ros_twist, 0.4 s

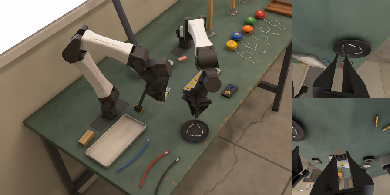R 251 -172 89, 5 49 -87, -98 -17 -15, 26. L 400 -139 55, -14 -56 -82, 97 -22 -1, 18. Camera 903 -954 1081, -49 53 -69, 78 61 -9

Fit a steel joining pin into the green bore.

right_twist: {linear: {x: 0.000, y: 0.000, z: 0.000}, angular: {x: 0.00, y: 0.00, z: 0.01}}
right_gripper: {position: 0.016}
left_twist: {linear: {x: 0.007, y: -0.010, z: -0.014}, angular: {x: -0.03, y: -0.02, z: 0.00}}
left_gripper: {position: 0.018}
